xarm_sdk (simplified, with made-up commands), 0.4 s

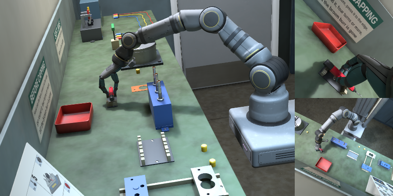R 603 -220 45, 0 2 -100, 100 1 0, 13, tips 12 26 105, 18 51 106, 3 52 105. Base. Camera 513 1243 685, -3 -90 -42, -99 8 -11
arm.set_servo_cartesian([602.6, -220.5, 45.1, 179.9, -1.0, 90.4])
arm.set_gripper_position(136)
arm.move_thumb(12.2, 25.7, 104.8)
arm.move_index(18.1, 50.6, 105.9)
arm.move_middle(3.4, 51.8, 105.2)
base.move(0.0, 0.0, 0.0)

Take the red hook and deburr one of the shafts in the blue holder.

arm.set_servo_cartesian([564.9, -170.5, 138.8, 177.1, -20.5, 87.6])
arm.set_gripper_position(0)
arm.move_thumb(14.4, 44.0, 98.9)
arm.move_index(17.1, 37.9, 101.0)
arm.move_middle(3.6, 46.9, 103.3)
base.move(0.1, -0.1, 0.0)
